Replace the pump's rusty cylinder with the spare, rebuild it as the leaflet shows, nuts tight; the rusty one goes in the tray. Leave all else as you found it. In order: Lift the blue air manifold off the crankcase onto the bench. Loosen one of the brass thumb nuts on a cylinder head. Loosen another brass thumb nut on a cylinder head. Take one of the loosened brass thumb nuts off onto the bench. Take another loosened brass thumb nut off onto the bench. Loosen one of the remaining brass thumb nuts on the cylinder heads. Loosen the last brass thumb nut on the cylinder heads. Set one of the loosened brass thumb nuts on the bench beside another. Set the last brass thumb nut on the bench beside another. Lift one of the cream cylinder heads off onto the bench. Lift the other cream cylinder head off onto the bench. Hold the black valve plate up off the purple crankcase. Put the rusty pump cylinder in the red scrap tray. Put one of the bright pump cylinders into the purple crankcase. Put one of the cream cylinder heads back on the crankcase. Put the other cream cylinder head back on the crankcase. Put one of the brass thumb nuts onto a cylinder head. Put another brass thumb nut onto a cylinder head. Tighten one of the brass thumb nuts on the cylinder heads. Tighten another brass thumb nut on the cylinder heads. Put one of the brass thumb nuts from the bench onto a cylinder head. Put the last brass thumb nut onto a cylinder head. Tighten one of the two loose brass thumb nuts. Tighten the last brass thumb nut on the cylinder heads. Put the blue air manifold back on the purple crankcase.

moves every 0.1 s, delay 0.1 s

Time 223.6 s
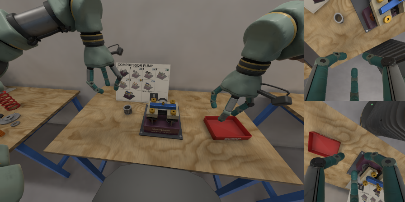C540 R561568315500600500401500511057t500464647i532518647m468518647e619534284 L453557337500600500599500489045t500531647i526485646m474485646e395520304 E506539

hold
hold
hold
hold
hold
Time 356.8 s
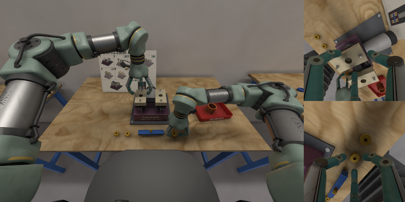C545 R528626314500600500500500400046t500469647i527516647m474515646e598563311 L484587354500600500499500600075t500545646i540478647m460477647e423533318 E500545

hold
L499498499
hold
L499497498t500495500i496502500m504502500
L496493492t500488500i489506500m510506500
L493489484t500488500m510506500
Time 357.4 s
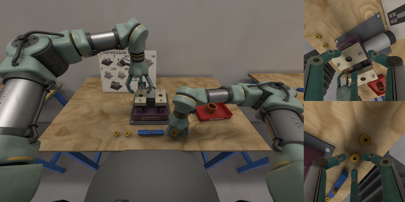C545 R528626314500600500500500400046t500469647i527516647m474515646e598563311 L484586354500600500499500600072t500544647i538478647m462478647e423532318 E500545

L486489469t500495500i496502500m504502500e478501494
L479493454t500494498i493504498m507504498e466503490
L473496440t500496500i497502500m503502500
L469501432t500494499i494503499m506504499
L469511433t500490497i488507496m512507496
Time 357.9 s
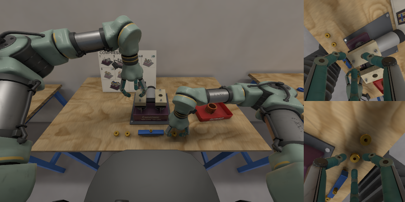C545 R528626314500600500500500400046t500469647i527516647m474515646e598563311 L477583340500600501499499600047t500531646i528484646m472484646e414531315 E500545

L472526438t500497499i497502499m503502499
L478545451t500503501i503498501m497498501
L484561463i506496503
L488571473m496498502
L491574478
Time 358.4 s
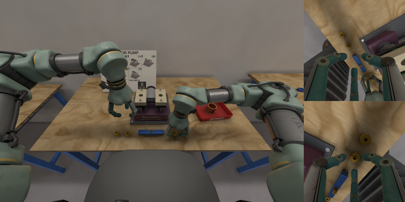C545 R528626314500600500500500400046t500469647i527516647m474515646e598563311 L468597320500600501499499600044t500530646i526485646m474485646e400540311 E500545

L493568482
L494559484
L496548489
L498538493
L499525496
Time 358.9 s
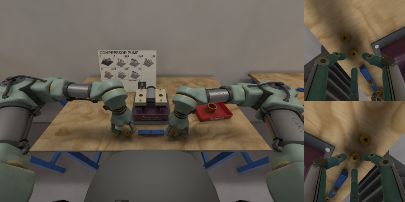C545 R528626314500600500500500400046t500469647i527516647m474515646e598563311 L466621314500600500499500600046t500531646i526484647m473485647e396557310 E500545

R500499499
hold
hold
hold
hold
R501509498t500508500i492495500m506496501 L500508500t500492500i493505500m508504500
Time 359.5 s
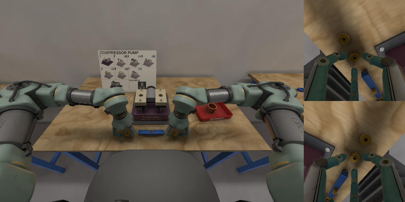C545 R528626314500600500500500400046t500469647i527516647m474515646e598563311 L466626314500600500499500600046t500531646i526484647m473485647e396562310 E500545

R502517498t500512500i489494500m509494501 L501516500t500489500i490506500m511506500
R502520498t500512500i489494500m510494500 L501519500t500488500i489506500m511506500
R501516499t500503499i496497498m504498498 L501515500t500497499i495502498m505503498
R501509499t500507497i490494495m510494495 L500508499t500493497i490506495m510506495
R500505499t500513493i483490490m516491491 Lt500487494i484510491m516510491
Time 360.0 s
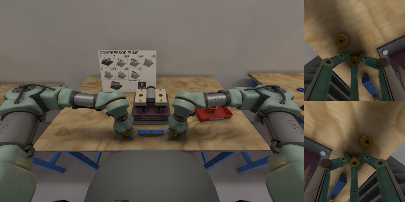C545 R529631314500600500500500400025t500479646i517510646m482510646e598566311 L466631314500600500499500600025t500521646i517490646m483490646e396565310 E500545

Rt500516493i481488489m519489490 Lt500484493i482511490m519511490
Lt500485493m518511490
Rm517490491
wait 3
R500499499 L500499499
R500496499 L500496499
R500485499 L500485499
R500473499501499500500 L500473500500499500500
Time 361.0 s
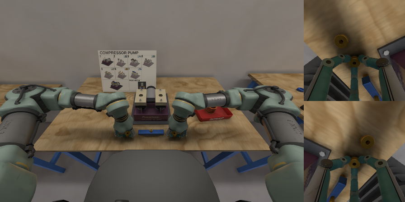C545 R529632314500600500500500400021t500481646i516510645m484509645e598567311 L466632314500600500499500600021t500519646i516491645m484490646e396565310 E500545

R500458500501493500500t500511496i488490494m511494495 L501459501500493500500
R499449502501485500500t500511495 L502452501500483500500
R497442506500470500500t500512495i487490493m512493494 L505447505500466500500
R495438510500455500500t500513494i484489491m514491493 L507446508500451500500
R494432513500441500500t500515492i482488489m516490491 L509445510500438500500i484510491m517512490
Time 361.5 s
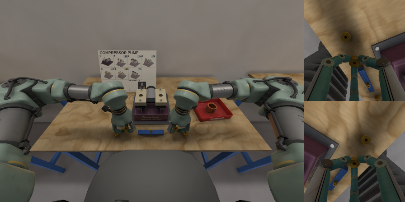C545 R529618315500600501513501401022t500481646i517510646m484509646e598556311 L466618315500600500485500599021t500519646i516491645m484490646e396558310 E500545

R493429516500432500500t500516492i482487489 L509444511500431500500
R491429518500427500500 L509444511500429500500
R490435522500426499500 L510444511500428500500
R486449532500426499500 L512449513500429500500
R482464542500427500500 L513454517500429500500
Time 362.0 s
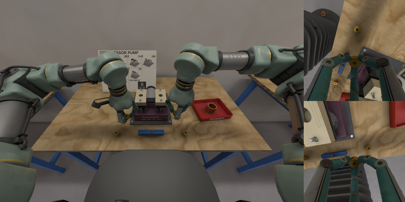C545 R526592321500600500583500444021t500481646i516510646m484509645e595533310 L469598319500600500415500553021t500519646i516491645m484490646e401550312 E500545

R478480553500428500500 L517464522500430500500
R475490559500429500500 L520474527500430500500
R474497562501430500500 L524484531500432500500m516513490
R474499563501432500500 L526493534500434500500
R477500556501438500500 L525498532500441500500
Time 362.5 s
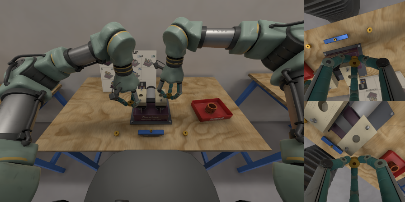C545 R518584341500600499594500533021t500481646i516510646m484509645e582524312 L476584328500600500407500464021t500519646i516491645m484491646e410546316 E500545

R481500546501449500500 L522500528501451500500e530513511
R487500532501463500500 L516500520501465500500
R492499518501478501500
R497499508
hold
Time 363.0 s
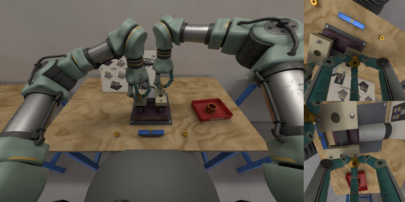C546 R511585358500600499556500583021t500481646i516510646m484509645e567524316 L484585338500600499445499417021t500520646i516491645m484491646e421549320 E500545

R500499499501499500500
hold
Lt500484492
L500499499
R500501499 L500502499
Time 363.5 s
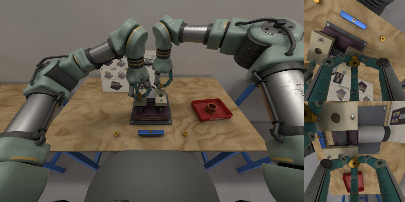C545 R510585359500600500553500585021t500481646i516510646m484509645e567524316 L484585339500600500447500415021t500519646i516491645m484491646e421549320 E500545

R500505498 L501507499
R500509498 L501511499
R500511498i482486489m515489491 L501512498
R500510498500502500500 L500510498500502500500e501514501
R500507498500506500500 L500507498500505500500
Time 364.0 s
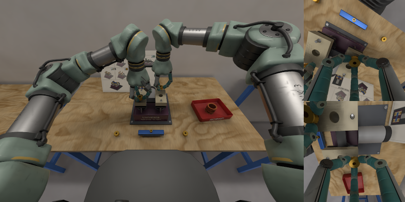C545 R510588358500600500553500585021t500481646i516509646m484509645e567525316 L484588339500600500447500415021t500519646i516491645m484491646e421552320 E500545

R500504499500520500500 L500503499500520500500
R500501499500543500500 L500501499500542500500
R500500499500563500500 L499500499500563500500i485511492
R500500499500576500500 L499501499500576500500
R500500499500582500500 L499500499500582500500
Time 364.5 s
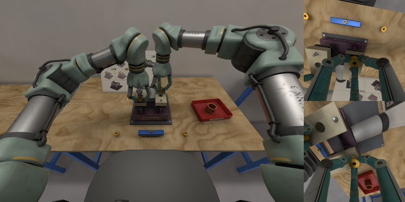C545 R510589359500600500584500554021t500481646i516509646m484509645e567527317 L484589339500600500416500446021t500519646i515490646m483492646e420552320 E500545

R500500499500584500500 L499501499500584500500
R500499499500585500500 L499500500500585500500
R500499499500585500500 L500500500500585500500i486513491e498484497
R500499499500585500500 L500501500500585500500
R500500499500585500500 L500501500500585500500
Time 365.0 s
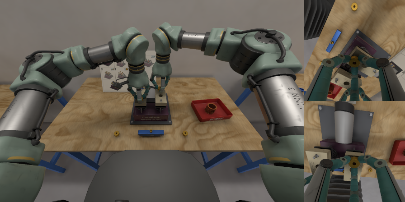C545 R510589359500600500587500450021t500481646i516509646m484509645e568529318 L484589339500600500414500550021t500519646i516491646m483492646e418544319 E500545

R500499499500585500500e500515504 L499500500500585500500
R501500499500585500500 L500500500500585500500
R501500499500586500500 L500500500500585500500
R501500499501586500500 L500500500500585500500
R501499499501586500500 L500500500500585500500
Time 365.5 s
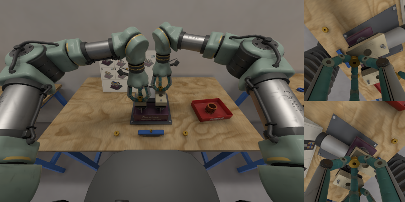C545 R510589359500600500493500400021t500481646i516509646m484509645e569533319 L484589339500600500507500600021t500519646i516491646m483491646e418537317 E500545

R501499499500585500500 L500500500500585500500
R501499499500585501500 L500501499500585500500
R501500499500585501500 L500500499500585500500
R501500499500572501500 L500500499500572500500i487513492m517511491
R501499499500548500500 L500500499500548500500
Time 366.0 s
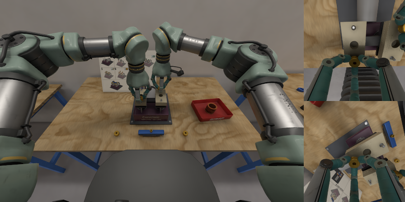C545 R510589359500600500407500462021t500481646i516509646m484509646e569538320 L484589339500600500593500538021t500520646i516491645m483492646e418531316 E500545

R501499499500525500500
hold
Rt501517492i483486489m514489492
hold
hold
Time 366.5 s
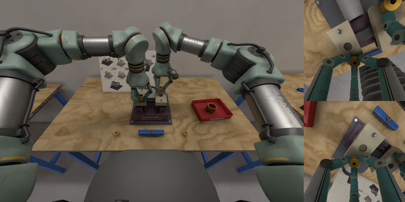C545 R510589359500600500400500493021t500481646i516509646m484509646e569539320 L484589339500600500600500507021t500520646i516492646m484491646e418529315 E500545

R501500499500497500500t500509496i491492495m507494496 L501501499500497500500t500492496i493506496m508506496
R501500499500490500500t500499500i499500500m501500500 L501501499500490500500t500501500i499500500m501500500e501508503
R501500499500470500500t500498500i501501500m499501500 L501500499500469500500t500501500i501499500m499499500
R501499499500447500500t500497500i502501500m498501500 L501500499500447500500t500502500i502499500m497499500
R501499499500429500500t500497500i504501500m497502500 L501500499500429500500t500503500i503498500m497499500
R500498498500420500500t500497500 L501498499500420500500
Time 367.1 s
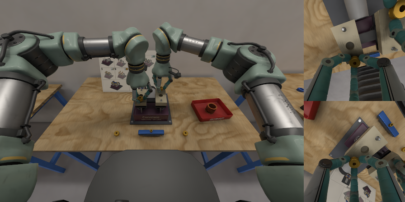C545 R510589359500600500405500470026t500479646i518512647m482510646e569538320 L484590339500600500595500530026t500522646i518492646m482489646e418531316 E500545

R500498498501416500500 L500498498500416500500t500501500m499500500
R500498498501415500500i502501500m499501500 L500498499500415500500i501499500m498500500
R500498498501415500500t500499500m499501500 L500498499500414500500t500501500i501498500m498499500
R500498499500415499500t500499500m498501500 L500499499500415500500i502498500m498499500e503518505
R500498499500415499500 L500498499500415501500
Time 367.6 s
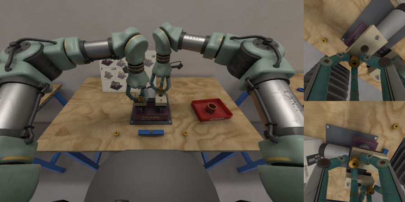C545 R510589359500600500481500402033t500476646i521512646m479512646e569533319 L484589339501600500519500598031t500524646i521489646m479488646e417536317 E500545

R500498499500414499500t500499500 L500499498500415501500t500501501i501499501
R500499498500415500500e497495499 L500498499500414500500
R500498498500414500500 L501499499500414500500
R500499498500415500500 L501498499500415500500e505523505
R500498499500415500500 L500499498500415500500
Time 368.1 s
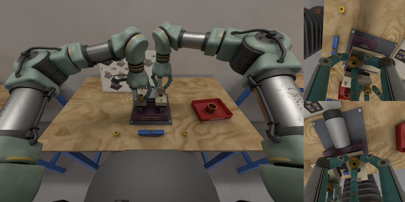C545 R510589358500600500580500440035t500475646i522513646m478512646e568529318 L484589339500600500420500560035t500526647i522488647m478488646e418542318 E500545

R500499499500415500500 L500498498500415500500
R500498499500415500500 L500499498500415500500
R500498499500414500500 L500498499500415500500
R501498498500418500500 L500499499500419500500
R501499499500439500500 L500498499500439500500
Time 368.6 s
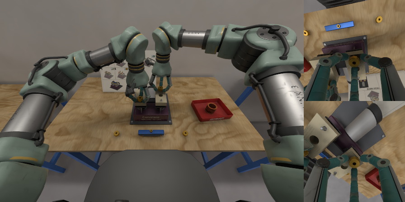C545 R510589358500600500589500546035t500474646i522513646m478512646e567526317 L484589338500600500411500454035t500526647i522488647m478488646e420550320 E500545

R501499499500464500500
L501498499500484500500
L500499499
hold
hold
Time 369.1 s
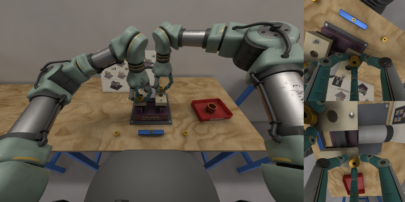C545 R510589359500600500553500585035t500474646i522513646m478512646e567525317 L484589339500600500447500415035t500526647i522488647m478488646e421553320 E500545

Rt500503500i497498500m503499500 Lt500495500i496502500m503501501
R500499498500501500500t500504500i496498500m504498500 L500499499500501500500t500494500i495502500m504502501
Ri496498500 Lt500494500i495503500m504502500
R500499498500502500500t500504500i496497500m504498500 L500499499500502500500t500495500i495503500m505503500
R500499499500503500500t500504500i496497500m504498500 L500499499500503500500t500495498i493504497m507504497
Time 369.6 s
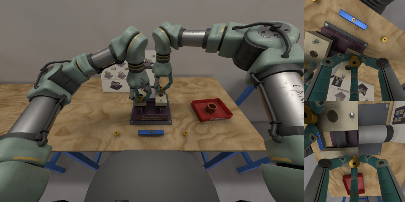C545 R510589358500600500554500584027t500478646i518511647m481511646e567525317 L484589339500600500446500416026t500520647i519489647m482489647e421553320 E500545

R500499499500509500500i500499500 L500499499500509500500t500491495i488507493m511506494
R500499499500529500500t500502499i495497497m504498498 L500499499500529500500t500490494i487508492m511507493e500498500
R500499499500552500500t500508496i487493493m511494494 L500499499501552500500t500490495i486508492m512506493
R500499499501570500500t500510495i484492492m513492493e500509503 L500498499501570500500
R500498499501580500500 L500498499500579500500i487508493
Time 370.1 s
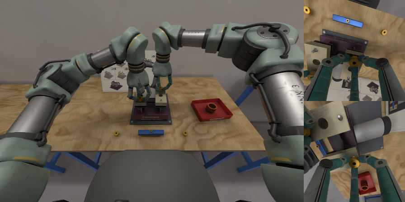C545 R510589358500600500578500563023t500481646i517509646m484510646e567526317 L484589339500600500422500437022t500519646i517490646m484491646e420553320 E500545

R500498498501583500500t500511495i484493492m514491492 L500498499500583500500t500488495i485510492m514507493
R500498498500585501500t500513494i482492490m516490490 L500498499500585500500t500487494i483511490m516508491
R500498499500585501500t500514493i480491489m518489489 L500498499500585500500t500485493i481512489m518509490
R500498499500585501500 L500498499500585500500
R500498499500585500500 L500498499500585500500
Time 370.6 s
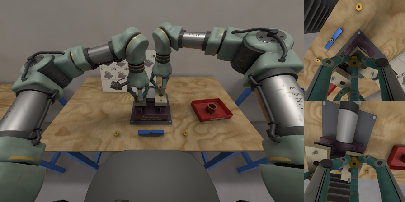C545 R510589358500600500592500461022t500481645i517509646m484509646e568529318 L484589339500600500408500540021t500518646i517490646m484491646e418545319 E500545

R500498499500586500500 L500498499500585500500t500486493
R500498499500586500500e499513504 L500498499500585500500
R501498499500586500500 L500498499500585500500e500486497
R500498499500586500500 L500498499500586500500
R500498499500585500500 L500498499500586499500
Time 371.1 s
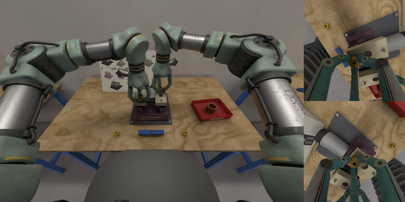C545 R510589358500600500505500400021t500481645i516509646m483509646e569532319 L484589339500600500495500600021t500518646i517490646m484491646e418537317 E500545

R500498499500585500500 L500498499500586499500i482513489m519508490
R501498499500585500500 L499498499500585500500
R501498499500586500500 L499498499500585500500
R501498499500582500500 L499498499501581500500
R500498499500561500500 L499498499500561500500
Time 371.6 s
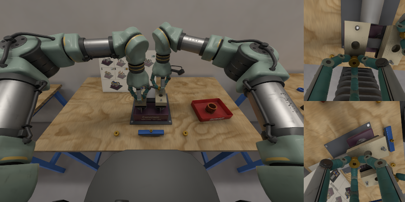C545 R510589359500600500412500452021t500482645i516509646m484509646e569536320 L484589338500600500588500548021t500518646i516490646m483491646e418532316 E500545

hold
R500498499501516500500 L500498499500516500500
hold
hold
hold
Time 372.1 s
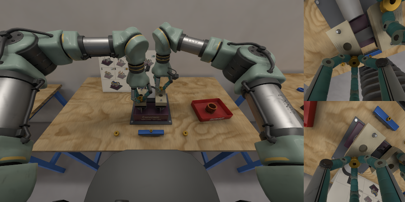C545 R510589359500600500400500493021t500482645i516509646m484509646e569539320 L484589338500600500600500507021t500518646i517491646m484491646e418529315 E500545

hold
R501498499500497500500t500510495i484494492m514492492 L500498499500497500500t500489495i486510492m515505493
R501498499500490500500t500503499i494498498m505497498 L500498499500490500500t500496499i495503498m505502498
R501498499500470500500t500499500i501500500m499500500 L500498500500470500500t500501500i501500500m499500500
R500498499500447500500t500498500i502500500m498501500 L500498500500447500500t500502500i502499500m498499500e501512504
R500498499500429500500t500497500i503501500m498502500 L500498500500429500500t500503500i502499500m497499500
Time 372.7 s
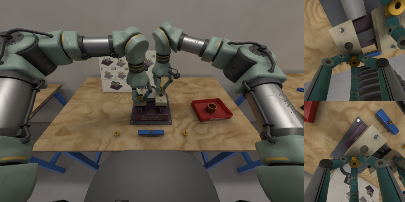C545 R510589359500600500403500477025t500480646i518511647m482510646e569538320 L484589339500600500597500523025t500520646i518490647m482490646e418530315 E500545

R500498498500420500500t500497500m499502500 L500499499500420500500t500503500i503498500m497499500
R500499498500417499500 L500499498500417500500
R500499498500415499500i502501500m499501500 L500499498500415500500m499500499
R500499498501415500500t500498500m498501500 L500499498500415500500t500502500i501499500m499499500
R500499498500415500500t500498501i502501500e497495499 L500499498500415500500i501499500
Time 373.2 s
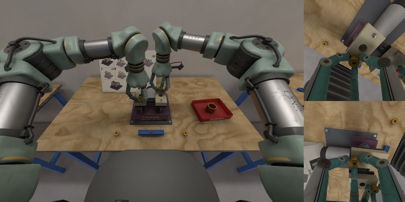C545 R510589358500600500470500405031t500477646i521512646m480512646e569533319 L484589339501600500530500595031t500523646i521488647m479489646e417535316 E500545

R500498498500415500500 L500499499500415500500
R500499499500415500500t500499501 L500499499500415500500t500501500
R500499499500414500500t500499500m499501500 L500499499499414500500m499499500e504520505
R500499499500414500500 L500499498499414500500
R500498499501414500500 L501499498499414500500
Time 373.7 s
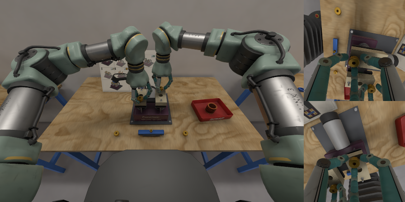C545 R510589358500600500573500431035t500475647i522512647m478513646e568530318 L484589339501600500427500568034t500525647i522487647m478488646e417540318 E500545

R500498498500415500500 L501499498500415500500
R501498498500415500500 L501499499500415501500e508522505
R501499498500415500500 L500499499500415501500
R501499499500415500500 L500499499500415500500
R500499499500419500500 L500499499500419500500
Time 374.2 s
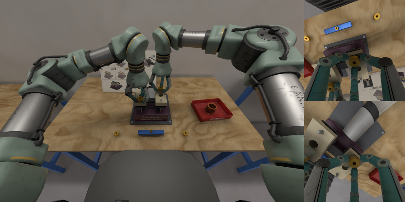C545 R510589358500600500593500536035t500474646i522512647m478513646e568527317 L484589339500600500407500464035t500526647i522487647m478487646e419549320 E500545

R500499499501439500500 L500499499500440500500
L500499499500464500500
R501499499500484500500
hold
R500498499
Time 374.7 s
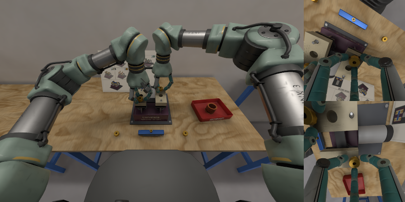C545 R510589358500600500554500584035t500474646i522512647m478513646e568526317 L484589339500600500446500416035t500526647i522487647m478487646e421554320 E500545

hold
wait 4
R501499498
hold
hold
hold
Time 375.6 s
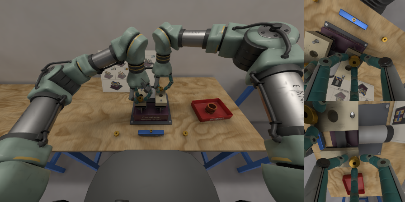C545 R510589358500600500553500585035t500474646i522512647m478513646e567526317 L484589339500600500447500415035t500526647i522487647m478487646e421554320 E500545

hold
Rt500505500i496498500m503498500 Lt500495500i496502500m504502500
R500499498500501500500
Rt500505500i496498500m503498500 L500499498500501500500t500495500i496502500
R500499498501502500500t500505500i496498500m503498500 L500499498500502500500t500495500i495503500m504502500
R500499499501503500500i499500500m503498500 L500499499500503500500t500501500m504502500
R500499499500508500500t500499500m503498501 L500499499500508500500t500501500i500501500
